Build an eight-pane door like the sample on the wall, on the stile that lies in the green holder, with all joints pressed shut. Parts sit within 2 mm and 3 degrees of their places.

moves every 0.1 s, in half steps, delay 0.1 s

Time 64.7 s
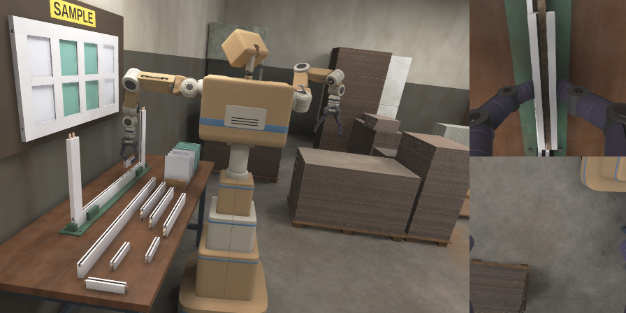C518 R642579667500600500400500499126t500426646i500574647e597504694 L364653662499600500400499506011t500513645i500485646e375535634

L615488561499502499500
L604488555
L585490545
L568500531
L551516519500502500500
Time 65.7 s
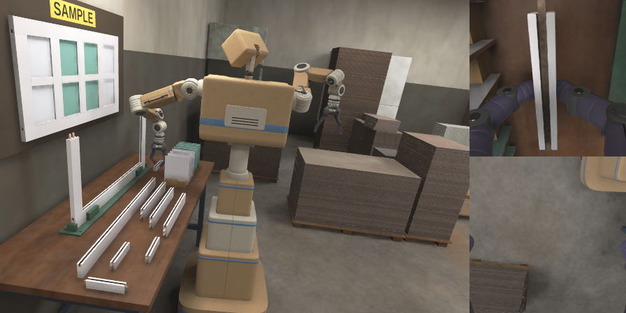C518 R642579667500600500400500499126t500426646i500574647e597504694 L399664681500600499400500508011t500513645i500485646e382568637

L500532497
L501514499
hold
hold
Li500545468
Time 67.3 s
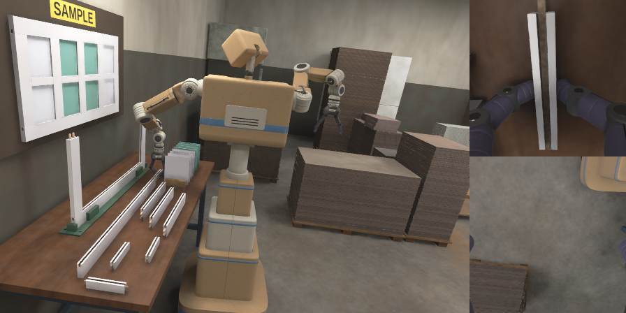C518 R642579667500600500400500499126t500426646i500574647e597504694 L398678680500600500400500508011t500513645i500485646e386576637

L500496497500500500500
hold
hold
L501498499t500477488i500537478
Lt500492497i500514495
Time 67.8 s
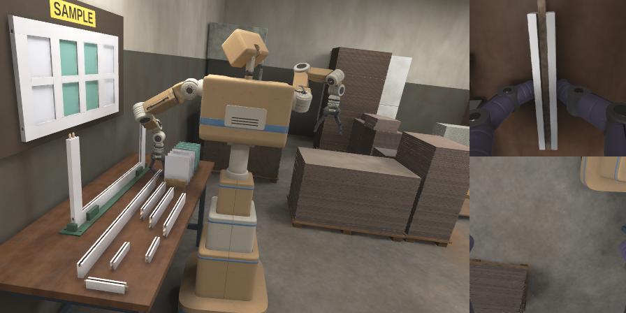C518 R642579667500600500400500499126t500426646i500574647e597504694 L398678680500600500400500508011t500513645i500485646e386576637

Lt500501500i500499500
Lt500503500i500497500
Lt500504500i500495500
Lt500507500i500493500
Lt500507500
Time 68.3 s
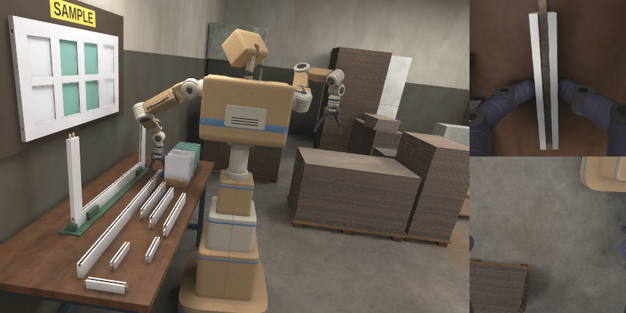C518 R642579667500600500400500499126t500426646i500574647e597504694 L398678680500600500400500508019t500517646i500481647e386576637

Li500497500
L501494499t500502500
L501482499
L501466499
L501442499
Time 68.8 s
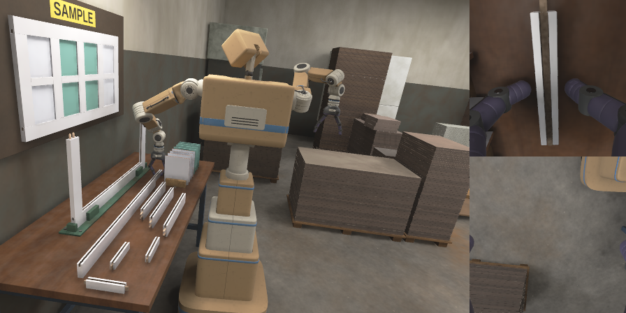C518 R642579667500600500400500499126t500426646i500574647e597504694 L398676680500600500400500508030t500523646i500477647e386576637

L499422499
L493414495
L482418486497500500500
L461444471496500498500
L445470453493500498500
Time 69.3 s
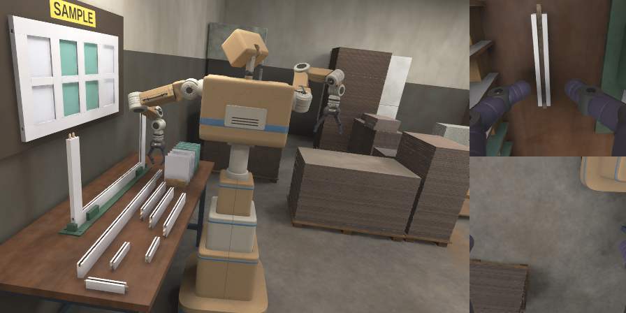C518 R642579667500600500400500499126t500426646i500574647e597504694 L396657679499600500400499508030t500523646i500477647e380563636

L449484425487500501500
L466488404482500500500
L488490401480500502500
L504490411480500502500
L515488417480500502500
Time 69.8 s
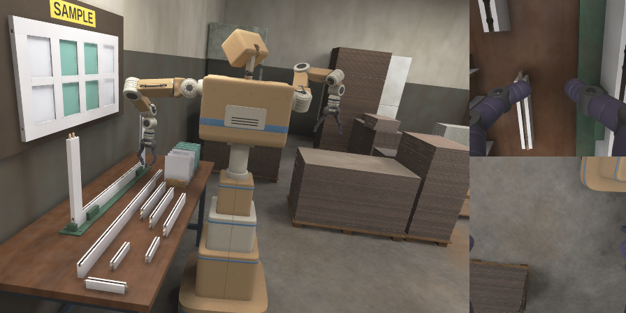C518 R642579667500600500400500499126t500426646i500574647e597504694 L387654658499599487400500508030t500523646i500477647e375546632

L521488415482500500500
L530490401480500502500
L542490388477500501500
L553490381477500501500
L561490379477500501500
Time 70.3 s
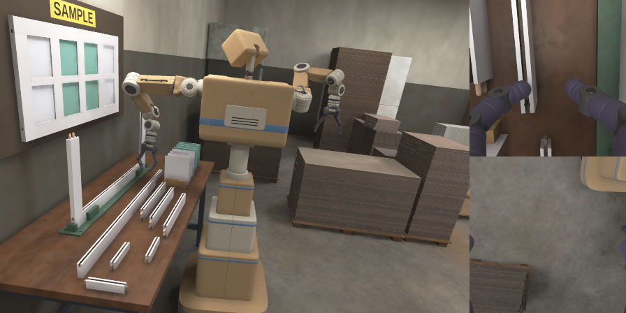C518 R642579667500600500400500499126t500426646i500574647e597504694 L394652633497595469400500508030t500523646i500477647e375540633

L567492382480500502500
L569494385482500500500
L565494395484500500500
L555494411484500500500
L542496436490500501500
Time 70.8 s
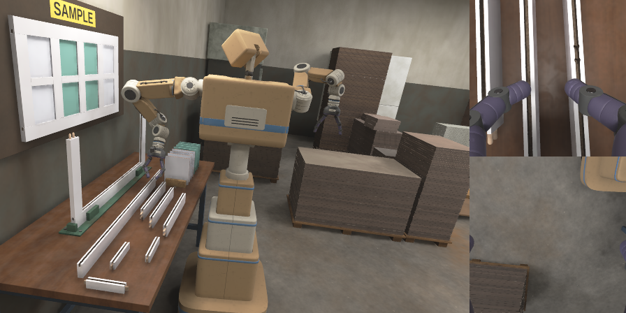C518 R642579667500600500400500499126t500426646i500574647e597504694 L411650604496589454400500508030t500523646i500477647e375548628

L527498458493500501500
L513498478
hold
hold
hold
hold
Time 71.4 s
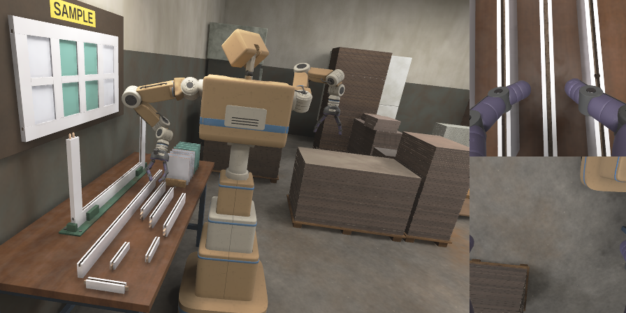C518 R642579667500600500400500499126t500426646i500574647e597504694 L415650596496587450400500508030t500523646i500477647e377555625

hold
L499500499
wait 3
L501512499
L503532497
L503558497
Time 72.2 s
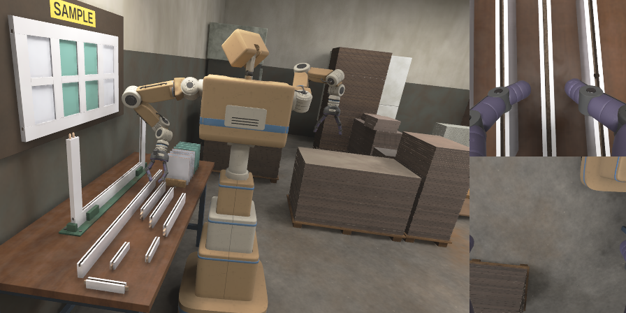C518 R642579667500600500400500499126t500426646i500574647e597504694 L415651596496587450400500508030t500523646i500477647e377556624

L503578497
L501584499
L501574499
L501556499
L501534499
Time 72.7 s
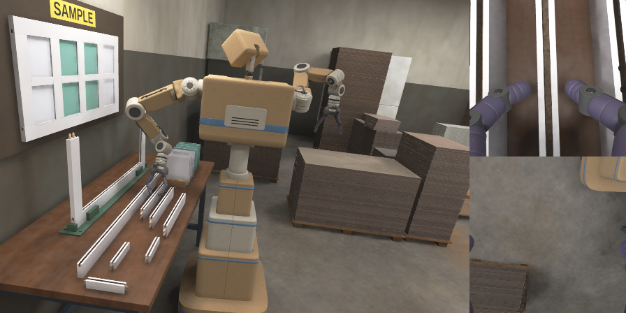C518 R642579667500600500400500499126t500426646i500574647e597504694 L415670596496586450400500508030t500523646i500477647e383570619

L500514500
hold
hold
Lt500496501i500505500
hold
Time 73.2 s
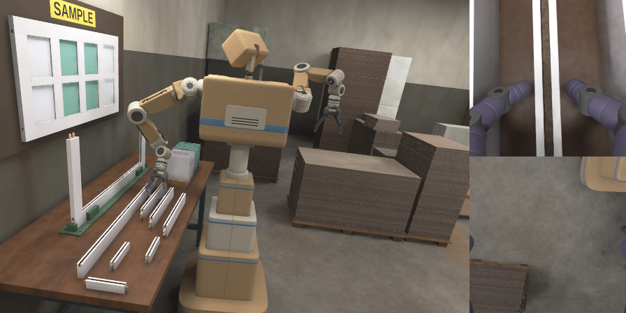C518 R642579667500600500400500499126t500426646i500574647e597504694 L415675596496587450400500508030t500523646i500477647e385573618

Lt500495500i500505500
Lt500494500i500505500
Lt500494500i500505500
Lt500495500i500505500
Lt500498499i500502499
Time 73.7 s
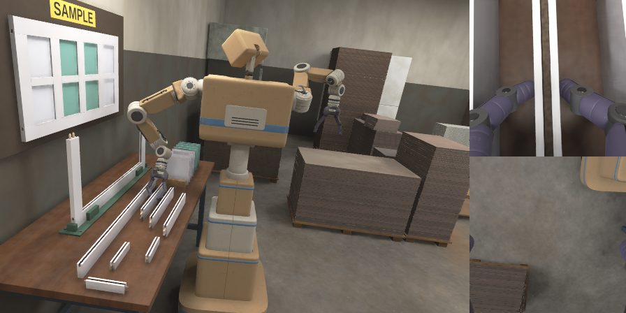C518 R642579667500600500400500499126t500426646i500574647e597504694 L415675596496587450400500508015t500516647i500484647e385573618

Lt500487494i500520491
Lt500475486i500535479
Lt500468480i500544468
Li500543469
Li500544469
Lt500470482
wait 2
L501486499
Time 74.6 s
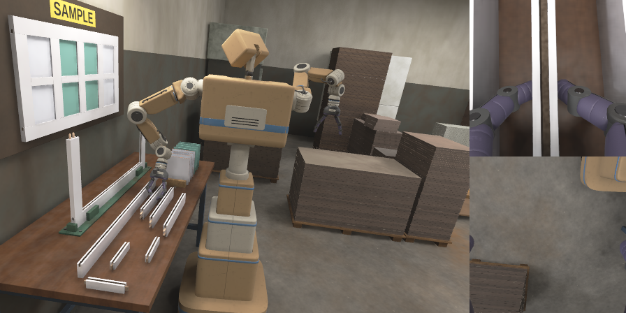C518 R642579667500600500400500499126t500426646i500574647e597504694 L415675596496587450400500508011t500513645i500486646e385573618

L501470499500502500500
L500446497
L500424497
L501414499501500499500
L501418499506500498500
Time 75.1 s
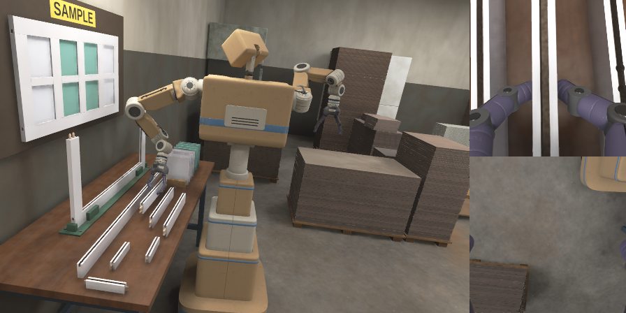C518 R642579667500600500400500499126t500426646i500574647e597504694 L415665596495587451400500509011t500513645i500486646e381566620

L503438495514502495500
L504460496525504492500
L504480499530504492500
L501488501527504495500
L496492501519502497500
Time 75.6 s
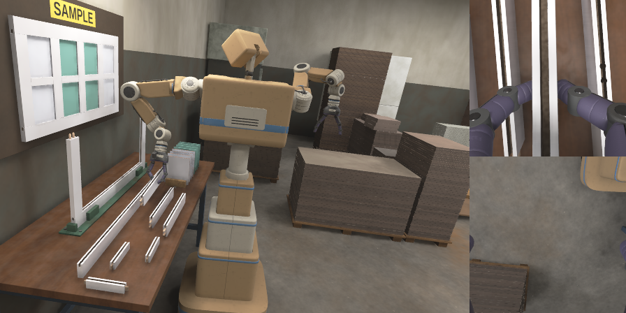C518 R642579667500600500400500499126t500426646i500574647e597504694 L416652596499593464401503511011t500513645i500486646e375547626

L496496501
hold
hold
hold
R501490499e500490500 L500488497e500492500
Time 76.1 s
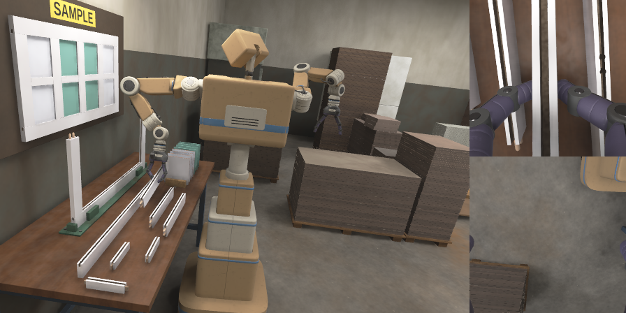C518 R642579667500600500400500499126t500426646i500574647e597504694 L416652597500596472401503512011t500513645i500486646e375543627

R501474499e499476499 L501474499e500476500
R501458499e499460499 L501458499e499460501
R502448496e497452497 L501446499e498450504
R503444497e497448497 L500442497e500446506
R503450497e499454499 L501448499e500452503
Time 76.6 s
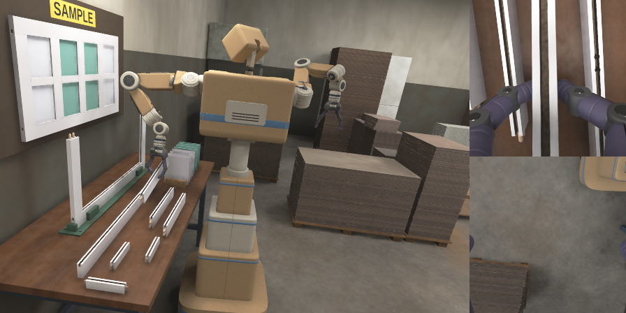C518 R642571667500600500400500499126t500426646i500574647e597496693 L416644597500596472401503512011t500513645i500486646e375536628

R501454499e500458500 L503452497e500456500
R500456497e500458500 L501454499e500456500
R501456499e500456500 L502454496e500456497
R503462497e501460501 L500460497e500460494
R503476497e504474504 L501474499e501474492
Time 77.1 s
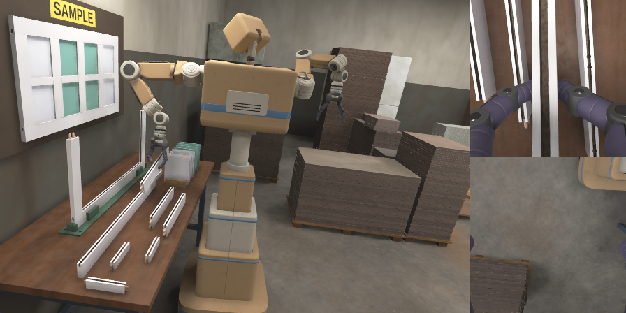C518 R642559667500600500400500499126t500426646i500574647e596484693 L416632597500596472401503512011t500513645i500486646e375524628

Re503488503
hold
R502500496
hold
hold
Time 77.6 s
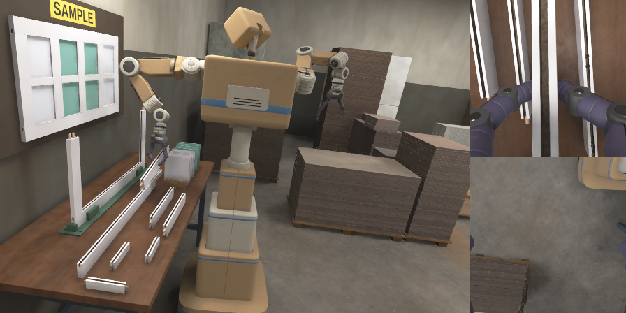C518 R642557667500600500400500499126t500426646i500574647e597481694 L416629597500596472401503512011t500513645i500486646e375521627

B500500504
B500500517
B499500535
B498501551
B498501561
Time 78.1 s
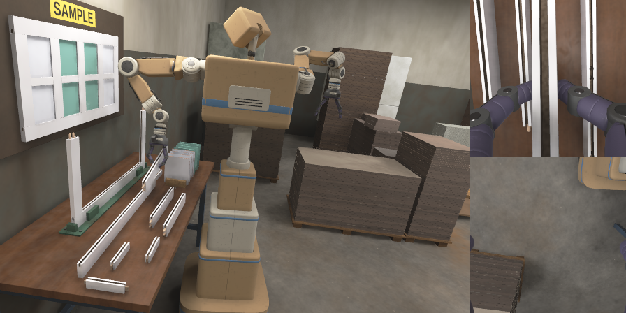C518 R639557675500600500400500493126t500426646i500574647e593481697 L418629590502596472400503505011t500513645i500486646e375521619

B498500566
B498500562
B499501552
B499501537
R502498499 B499500518
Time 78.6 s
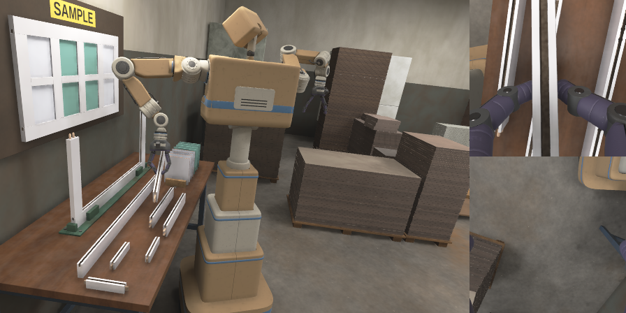C518 R625556698500600500404500472126t500426646i500574647e576481711 L427629569507596473401503484011t500513645i500486646e379521588

hold
hold
hold
hold
hold
L491494504
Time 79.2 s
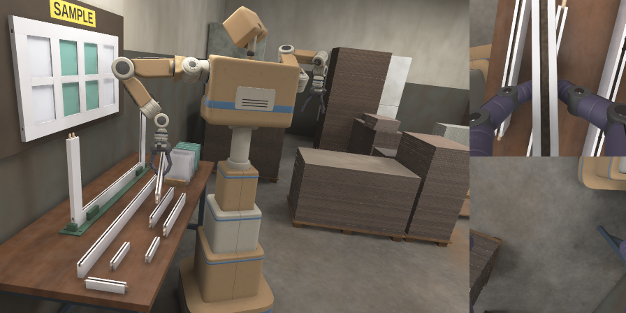C518 R624556700500600500404500470126t500426646i500574647e573481712 L428629567508596473402503483011t500513645i500486646e380521584

L475490514503500501500
L452484529504500500500t500471483i500544468
L429480542507502501500
L410476557512502501500
L403472571518502501500
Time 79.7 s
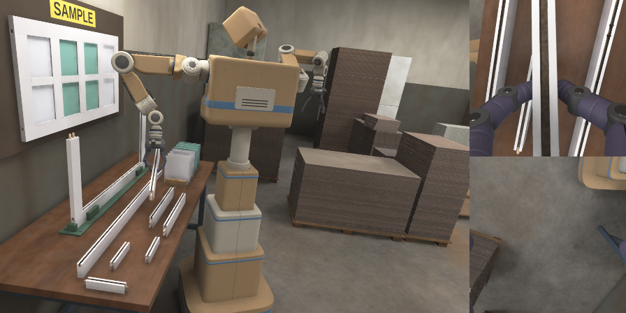C518 R624556700500600500404500470126t500426646i500574647e573481712 L418627573507597476401503483011t500513645i500486646e378513589

L410472586528504503500
L425472596538506502500
L439474607548508504500
L453476614555508505500
L464478622562510505500
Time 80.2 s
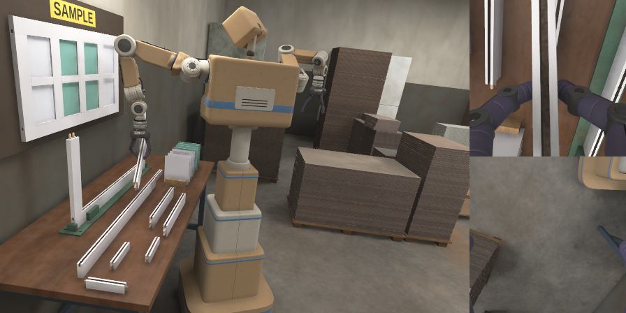C518 R623556700500600500404500470126t500426646i500574647e573481712 L396621596506600502401506488011t500513645i500486646e379496597

L471482623566510505500
L479484622566510505500
L483484625568508504500
L483484625569508506500
L479486622567508507500
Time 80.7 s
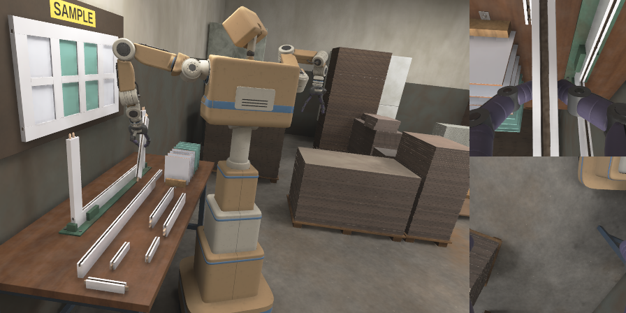C518 R623556700500600500404500470126t500426646i500574647e573481712 L388617630505584554400506500011t500513645i500486646e379503590

L465486606557508505500
L450486587547506502500
L432488558529502502500
L422490531514500502500
L423494515
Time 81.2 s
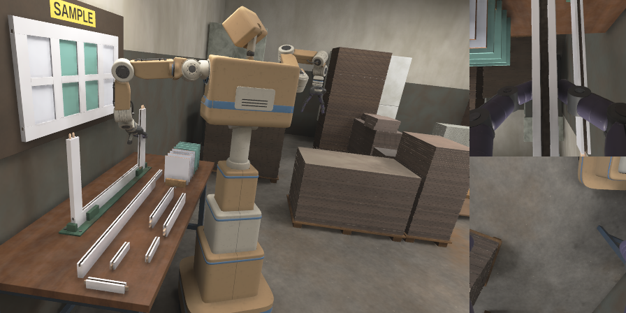C518 R623556700500600500404500470126t500426646i500574647e573481712 L377613656508552585400501509011t500513645i500486646e379522586

L441500505503498501500
L465512501
L488518499
L500512500
hold
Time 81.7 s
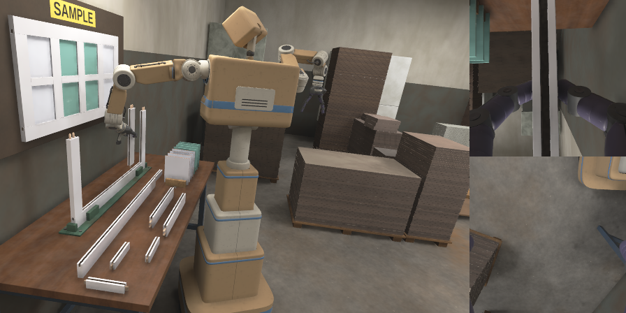C518 R623556700500600500404500470126t500426646i500574647e573481712 L364615658508550586400501508011t500513645i500486646e381529586

L504498498
hold
hold
L501500497500502500500
L500504496499504498500
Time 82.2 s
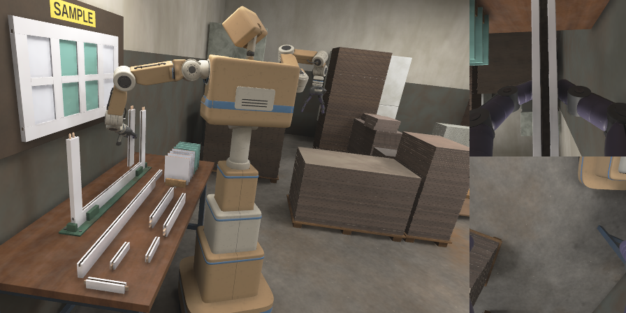C518 R623556700500600500404500470126t500426646i500574647e573481712 L364616658507550586400500508011t500513645i500486646e381530586

L500504496
hold
hold
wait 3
L504494498
hold
